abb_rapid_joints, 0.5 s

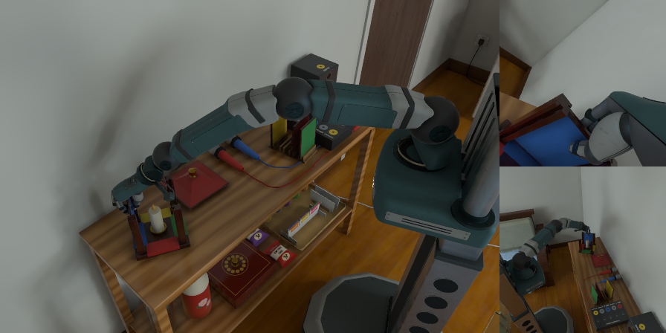R joints -20 73 52 11 -20, 793 277 149, 21 -14 -97, 80 59 9, 2, tips 15 37 124, 24 54 126, 6 55 126. Torso joints 750. Camera 180 909 1052, 26 -69 -68, -94 -35 -1
MoveAbsJ [-20.5,73.3,51.6,11.1,-19.7], vmax, fine, tool0;
g_MoveTo 2.0;
Set_thumb [14.7,37.2,124.4];
Set_index [24.5,53.6,125.9];
Set_middle [6.4,54.9,125.7];
Set_torso [750.4];

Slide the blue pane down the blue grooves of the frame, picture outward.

MoveAbsJ [-20.5,73.4,51.5,11.1,-19.7], vmax, fine, tool0;
g_MoveTo 25.1;
Set_thumb [14.6,27.0,124.2];
Set_index [24.4,67.6,125.7];
Set_middle [6.3,66.9,125.6];
